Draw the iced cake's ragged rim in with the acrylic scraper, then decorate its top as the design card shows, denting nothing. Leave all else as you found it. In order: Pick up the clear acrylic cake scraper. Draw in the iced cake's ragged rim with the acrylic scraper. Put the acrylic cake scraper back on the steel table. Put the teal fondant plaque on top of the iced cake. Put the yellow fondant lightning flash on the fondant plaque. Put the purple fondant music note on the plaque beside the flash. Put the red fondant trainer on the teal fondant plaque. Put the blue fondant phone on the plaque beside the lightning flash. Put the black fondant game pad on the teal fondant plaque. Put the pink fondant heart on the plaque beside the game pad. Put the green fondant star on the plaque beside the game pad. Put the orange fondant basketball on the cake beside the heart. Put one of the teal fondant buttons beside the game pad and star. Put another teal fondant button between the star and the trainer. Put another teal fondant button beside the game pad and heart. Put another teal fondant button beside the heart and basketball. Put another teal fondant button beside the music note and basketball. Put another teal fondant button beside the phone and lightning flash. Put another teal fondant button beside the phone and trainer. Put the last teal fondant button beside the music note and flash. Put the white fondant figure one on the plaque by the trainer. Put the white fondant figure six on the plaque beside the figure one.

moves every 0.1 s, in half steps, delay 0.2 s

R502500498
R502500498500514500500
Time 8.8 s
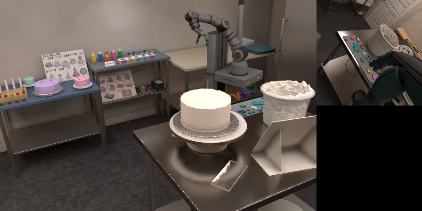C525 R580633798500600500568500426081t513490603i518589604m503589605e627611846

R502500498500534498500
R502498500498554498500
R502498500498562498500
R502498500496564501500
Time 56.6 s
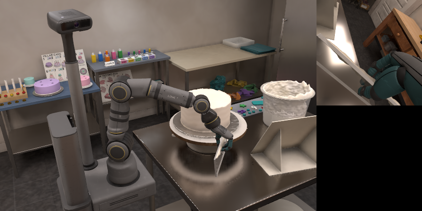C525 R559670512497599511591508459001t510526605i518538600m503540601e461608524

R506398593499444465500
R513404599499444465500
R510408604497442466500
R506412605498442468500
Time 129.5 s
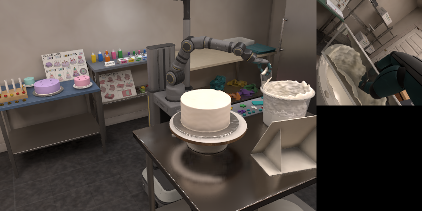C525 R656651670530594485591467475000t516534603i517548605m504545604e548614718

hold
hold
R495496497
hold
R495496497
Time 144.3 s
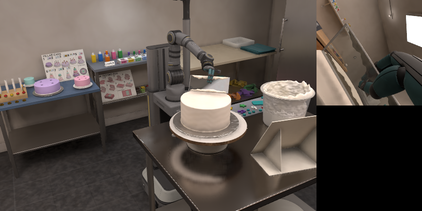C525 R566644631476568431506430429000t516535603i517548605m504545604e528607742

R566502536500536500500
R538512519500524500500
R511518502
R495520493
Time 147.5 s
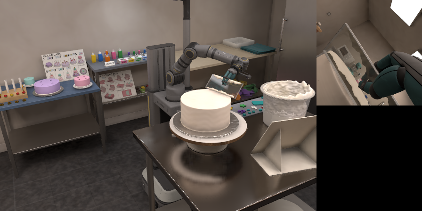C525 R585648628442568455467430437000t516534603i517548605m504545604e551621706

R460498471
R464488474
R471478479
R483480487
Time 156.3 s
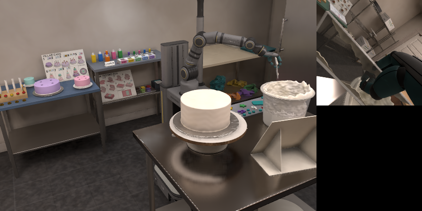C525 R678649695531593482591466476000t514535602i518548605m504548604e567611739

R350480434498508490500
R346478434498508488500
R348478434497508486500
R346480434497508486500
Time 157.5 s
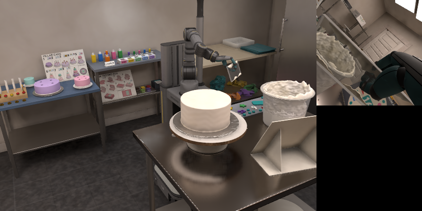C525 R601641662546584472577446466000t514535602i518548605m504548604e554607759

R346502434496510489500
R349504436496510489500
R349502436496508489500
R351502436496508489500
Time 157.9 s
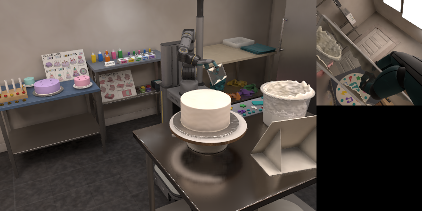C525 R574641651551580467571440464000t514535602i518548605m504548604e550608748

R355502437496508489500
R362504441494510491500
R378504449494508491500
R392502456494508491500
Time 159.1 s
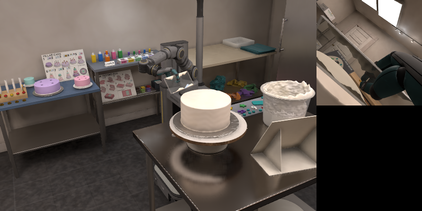C525 R522642629556570456558429461000t514535602i518548605m504548604e527626718

R502498500
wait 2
R504508499507496493500
R507520496512492487500
R509528494512492487500
R511526492
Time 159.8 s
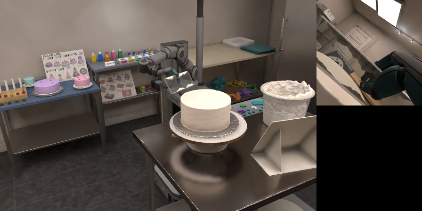C525 R522642629558570458557428460000t514535602i518548605m504548604e527626718

R513520491
R513516491
R513512491
R516510489
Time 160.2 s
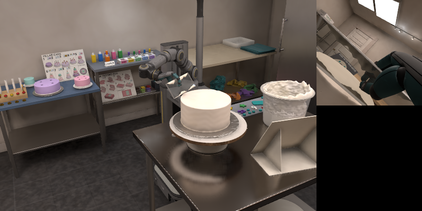C525 R524647628562569463555427459000t514535602i518548605m504548604e526628715

R521506484
R529504480
R534502475
R537502472
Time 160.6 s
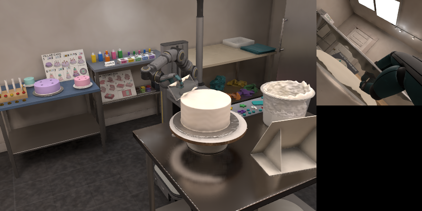C525 R527649626562569463555427459000t514535602i518548605m504548604e527629715

R539500470
R537498470
R534488475
R525478483
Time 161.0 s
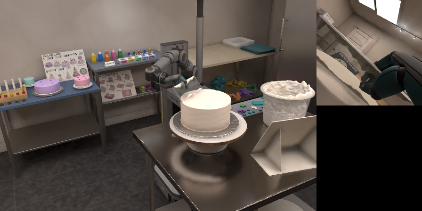C525 R533649621562569463555427459001t514535602i518548605m504548604e529629713

R500474500
R473476520
R448482539
R438488547
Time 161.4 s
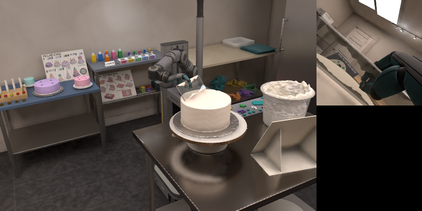C525 R536646619562569463556428459001t514535602i518548605m504548604e530630712

R440494546
R448500539
R472508522
R493518507
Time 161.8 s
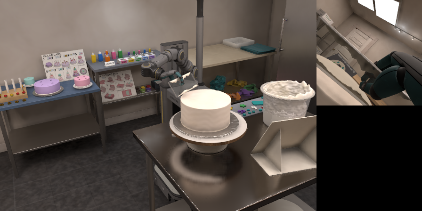C525 R526644627562569462555427459001t514535602i518548605m504548604e527628715

R507520496
R511518492
R512514489
R516512487
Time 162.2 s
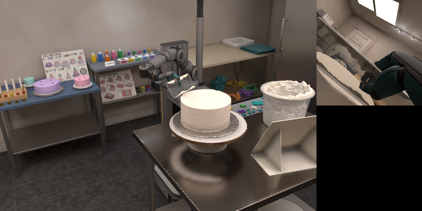C525 R524647628562569462555427459001t514535602i518548605m504548604e526628716

R523506483
R529502480
R534500475
R537502472
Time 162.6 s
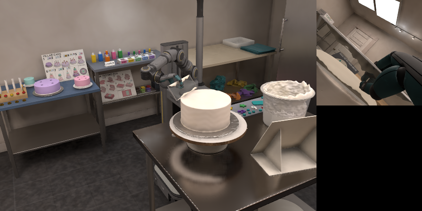C525 R527649626562569462555427459001t514535602i518548605m504548604e527629715

R539500470
R539498472
R534488475
R527480480
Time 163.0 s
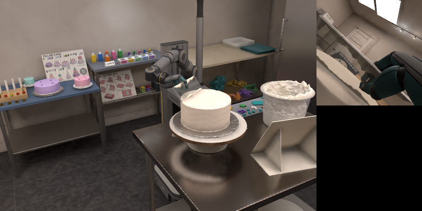C525 R533649621562569463555427459001t514535602i518548605m504548604e528629713

R516480489
hold
hold
hold
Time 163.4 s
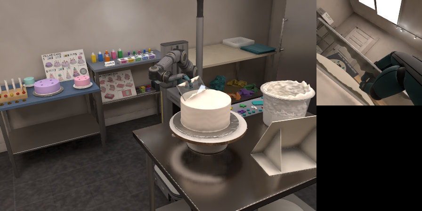C525 R537646618562569463556428459001t514535602i518548605m504548604e530630711

R500498500
R499496504500502500500
R497492527500514500500
R495486556500530500500
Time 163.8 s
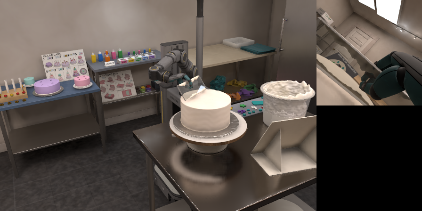C525 R537646618562569463555427459001t514535602i518548605m504548604e530630712

R495484591500546500500
R497486609500556502500
R499494608502556502500
R502502591502548502500
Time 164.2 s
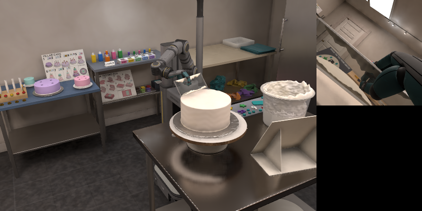C525 R536644628554568451546427450001t514535602i518548605m504548604e536618723

R502512553502530500500
R505520515
R504522491
R506520487
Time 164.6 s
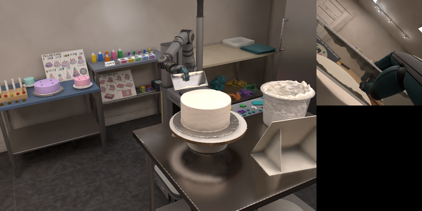C525 R536645642539568438531427439001t514535602i518548605m504548604e547608747

R508514486
R509510482
R513508475
R514504469
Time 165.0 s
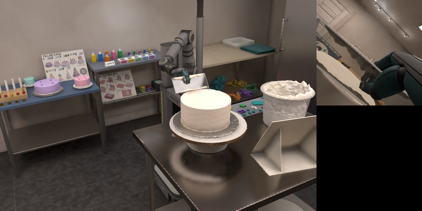C525 R537648640539569438531427439001t514535602i518548605m504548604e546608746

R519500462
R520500457
R522500455
R522498457
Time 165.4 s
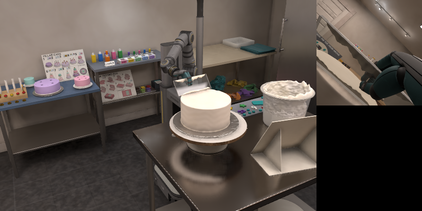C525 R540649634539569439531428439001t514535602i518548605m504548604e545609743

R519490464
R513478473
R500476500
R485478529
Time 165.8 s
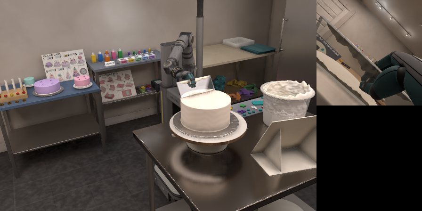C525 R543648627539569439531428438001t514535602i518548605m504548604e545610738

R470484557
R465486570
R465494570
R473500558
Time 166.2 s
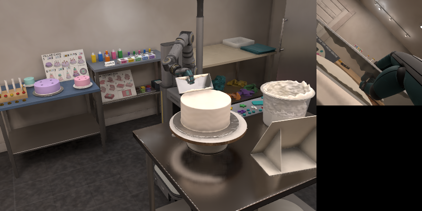C525 R540644632539569438531427439001t514534602i518548605m504548604e546609741

R484510532
R495518507
R502520491
R506518487
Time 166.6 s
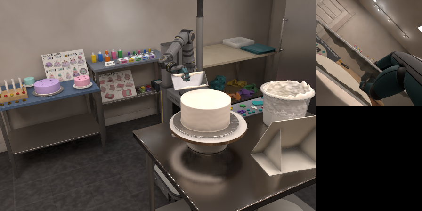C525 R536645642539568438531427439001t514534602i518548605m504548604e547608748

R508514486
R509512482
R511508475
R516502468
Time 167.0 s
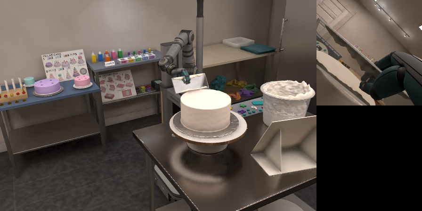C525 R537648640539569438531427439001t514534602i518548605m504548604e546608746

R519500462
R520502457
R522500455
R522498457
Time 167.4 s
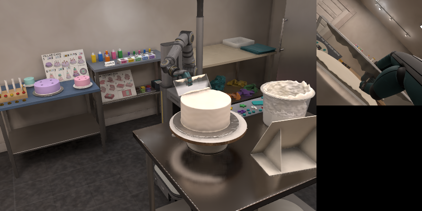C525 R540649634539569439531428439001t514535602i518548605m504548604e546609743

R519488464
R515480471
R507480482
hold
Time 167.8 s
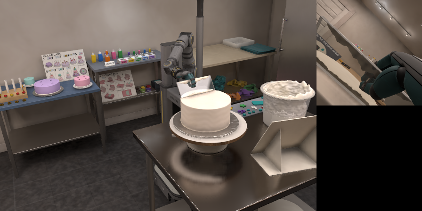C525 R543648627539569439531428438001t514534602i518548605m504548604e545610738

R500496498
hold
hold
R507494523500510500500
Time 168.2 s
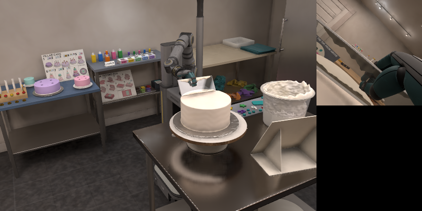C525 R544646625539569439531428439001t514534602i518548605m504548604e545610737

R512488551500522500500
R520484582500534500500
R523488595500540500500
R522496591500540500500
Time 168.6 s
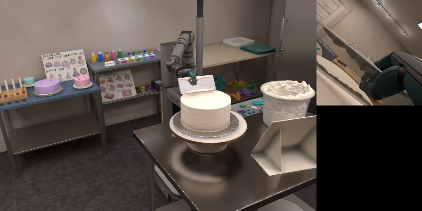C525 R545645630534569435526427436001t514534602i518548605m504548604e547609742

R517502576500534502500
R512512542502522502500
R506518509
R502522489
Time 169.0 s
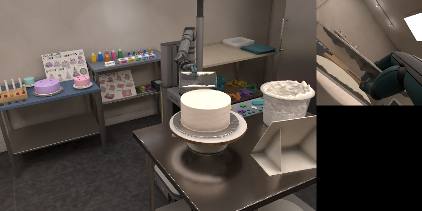C525 R548644646518568429511427433001t514534602i518547605m504548604e554608765

R501520484
R501514484
R504510479
R504506471
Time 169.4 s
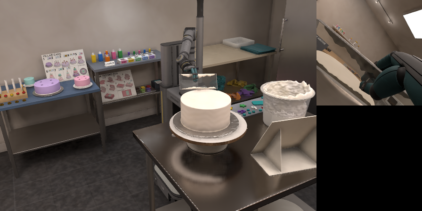C525 R548648645516569429509428432001t514534602i518548605m504548604e555608767

R505504464
R504502458
R505502452
R504500450
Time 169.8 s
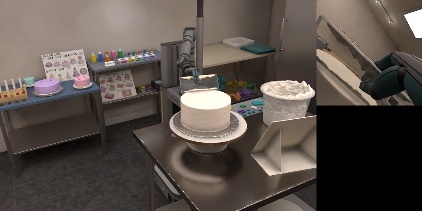C525 R549649640516569429510428432001t514534602i518548605m504548604e554608762

R505498452
R504490460
R504480471
R500476500
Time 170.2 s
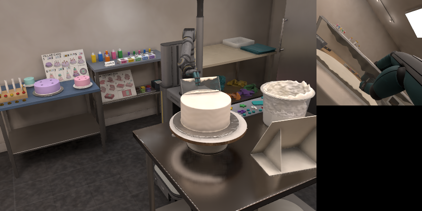C525 R550649632516569430510428431001t514534602i518548605m504548604e552607754

R496478531
R492482563
R491488577
R490494575
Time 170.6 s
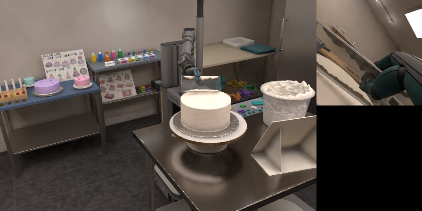C525 R550645633516569429510428432001t514534602i518548605m504548604e552607755

R492500563
R495510536
R498518509
R500522490
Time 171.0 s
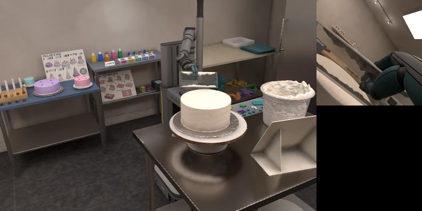C525 R548644646516569429510427432001t514534602i518547605m504548604e555608767

R501520485
R503514483
R502512479
R505506473
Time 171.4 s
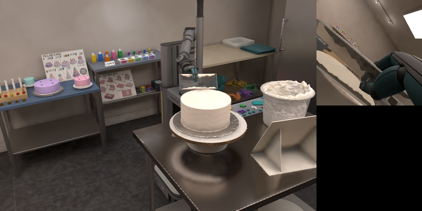C525 R548648645516569429510428432001t514534602i518548605m504548604e555608767

R504504467
R506502458
R505502452
R506500450
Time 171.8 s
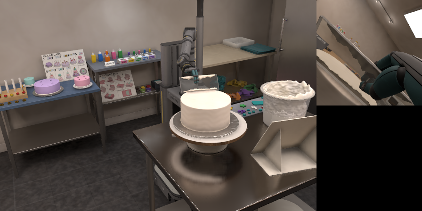C525 R549649640516569429510428432001t514534602i518548605m504548604e554608762

R505498452
R504490458
R504480467
R502480479
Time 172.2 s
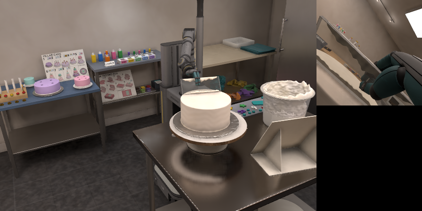C525 R550649632516569430510428431001t514534602i518548605m504548604e552607755

hold
hold
hold
hold
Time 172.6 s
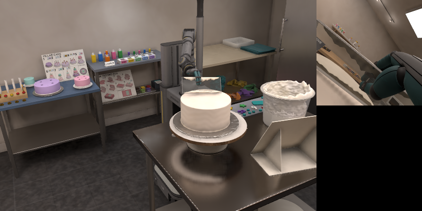C525 R550646629516569429510428432001t514534602i518547605m504548604e551607751

hold
hold
hold
R498500498
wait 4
R501478504
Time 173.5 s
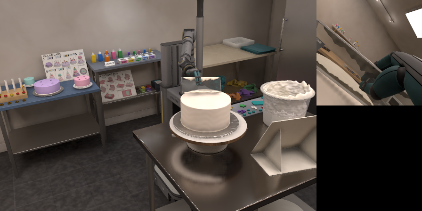C525 R550646629516569429510428432001t514534602i518547605m504548604e551607751

R502454508500498500500
R504424511496490501500
R511408512494480501500
R521404512491472504500
R531412512491470504500
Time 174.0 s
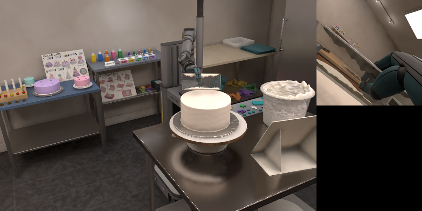C525 R550640630517569429511427432001t514534602i518547605m504548604e552607754

R536426509491472504500
R534442506494478501500
R523466502496486501500
R510484500
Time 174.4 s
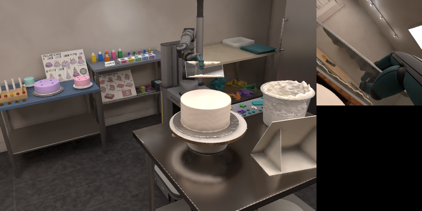C525 R555624632527565429524424439001t514534602i518547605m504548604e552607756

hold
hold
hold
B500498500
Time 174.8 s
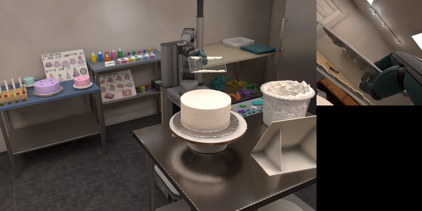C525 R558619632531564430528423442001t514534602i518547605m504548604e552607755

B499492500
B498483500
B497472500
B496463500
